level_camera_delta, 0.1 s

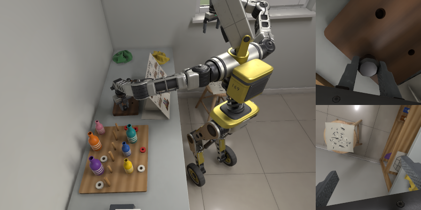R 358 641 1358, 0 100 0, -87 0 -49, 110. L -278 944 884, 0 100 0, 81 0 58, 32. Base. Camera 1003, -4 73 69, 100 5 0

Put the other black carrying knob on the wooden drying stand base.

R500500500 L500501501499552500490 B500500500
